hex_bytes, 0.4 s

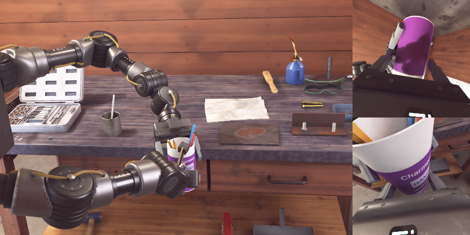R -23 744 1223, 11 50 86, 99 0 -13, 76. L -25 683 1227, 21 50 -84, 97 0 24, 94. Camera 1609, -2 41 91, 100 6 0

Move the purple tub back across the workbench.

7FF8017FF8008008005D97FE80981E7F87F78185AD
